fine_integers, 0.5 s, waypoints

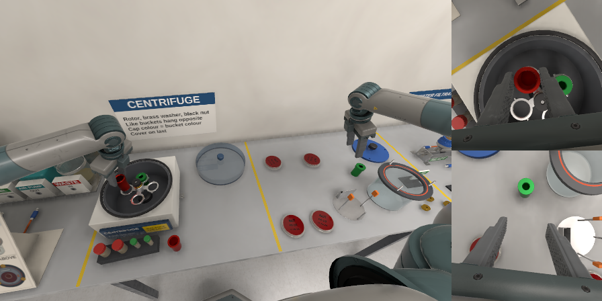R 478 -710 195, -11 -33 -94, -95 30 1, 63. L 634 229 186, 19 28 -94, 83 -56 0, 41. Base. Head -18 46. Camera 132 -27 747, 66 -21 -72, -31 -95 0
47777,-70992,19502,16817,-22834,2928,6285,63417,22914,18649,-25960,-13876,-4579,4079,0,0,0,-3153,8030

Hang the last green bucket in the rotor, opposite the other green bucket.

45309,-81517,12594,13266,-24768,2420,6285,63438,22915,18607,-25967,-13862,-4567,3089,4,-4,-1,-3150,8029
